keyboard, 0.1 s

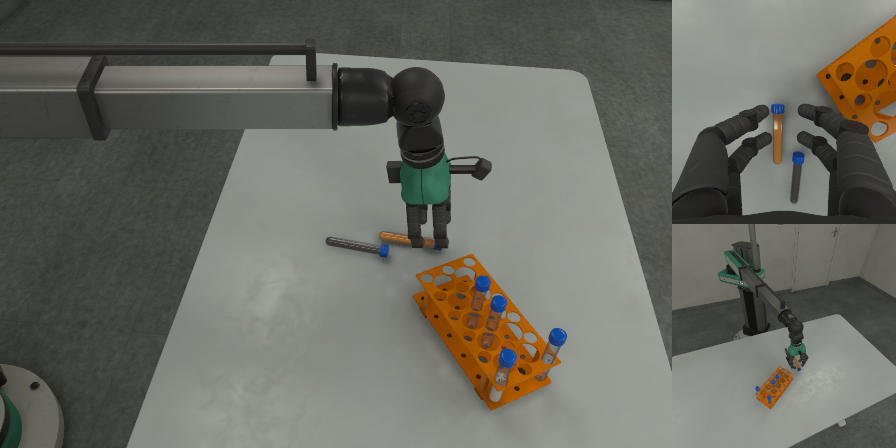R 150 690 664, 20 98 1, -18 5 -98, 31, tips 18 -24 146, 18 24 147, -18 23 146, -18 -23 146. Camera 745, 0 72 70, 100 0 0

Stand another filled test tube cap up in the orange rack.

> x1
